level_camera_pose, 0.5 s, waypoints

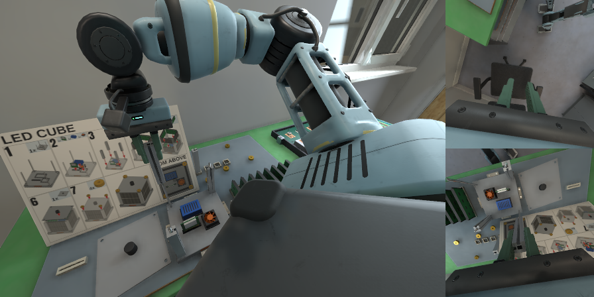R -162 224 259, -3 100 1, -90 -3 -43, 19. L -395 194 -276, 0 100 0, 65 0 -76, 26. Base. Head -55 38. Camera 1277, 0 62 79, 100 0 0
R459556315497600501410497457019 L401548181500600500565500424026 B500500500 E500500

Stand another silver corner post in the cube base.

R458575315501600500410500457000
